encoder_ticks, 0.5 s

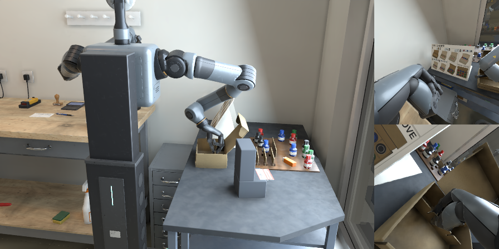R joints 10 82 -54 124 -145 95 -49, 250 -380 42, -24 -6 -97, 17 -99 1, 0, tips 17 40 124, 24 57 125, 6 56 125, -13 40 65. L joints 52 47 -34 136 74 -86 54, 420 -18 396, -26 -19 -95, -78 62 9, 0, tips 24 -44 80, 23 -47 124, 6 -44 75, -13 -40 67. Torso joints 772. Base. Camera -1327 -502 723, 93 16 -33, 17 -99 0
2162,2985,1430,3462,403,3131,1495,0,17,40,124,24,57,125,6,56,125,-13,40,65,2641,2586,1662,3599,2890,1070,2667,0,24,-44,80,23,-47,124,6,-44,75,-13,-40,67,772,0,0,2048

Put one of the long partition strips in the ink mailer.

2162,2985,1429,3463,401,3130,1495,10,16,33,124,24,62,125,6,61,125,-13,40,65,2640,2586,1662,3599,2890,1070,2667,0,23,-44,81,23,-48,124,6,-44,75,-13,-40,67,772,0,0,2048
